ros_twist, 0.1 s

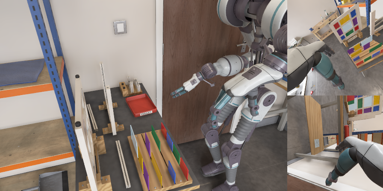R 299 -269 -20, 37 -63 -69, 86 52 -1, 119, tips 21 -14 152, 30 130 154, 6 130 154. L 478 524 378, 0 0 -100, -100 0 0, 119, tips 21 13 152, 30 -130 154, 6 -130 154. Base. Camera 853 953 774, -19 -83 -53, -97 25 -4

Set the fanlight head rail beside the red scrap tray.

right_twist: {linear: {x: 0.000, y: 0.000, z: 0.000}, angular: {x: 0.00, y: 0.00, z: 0.00}}
right_gripper: {position: 0.119}
right_thumb: {thumb_x: 0.000, thumb_y: 0.000, thumb_z: 0.000}
right_index: {index_x: 0.000, index_y: 0.000, index_z: 0.000}
right_middle: {middle_x: 0.000, middle_y: 0.000, middle_z: 0.000}
left_twist: {linear: {x: 0.000, y: 0.000, z: 0.000}, angular: {x: 0.00, y: 0.00, z: 0.00}}
left_gripper: {position: 0.119}
left_thumb: {thumb_x: 0.000, thumb_y: 0.000, thumb_z: 0.000}
left_index: {index_x: 0.000, index_y: 0.000, index_z: 0.000}
left_middle: {middle_x: 0.000, middle_y: 0.000, middle_z: 0.000}
cmd_vel: {linear: {x: 0.071, y: -0.056}, angular: {z: -0.10}}
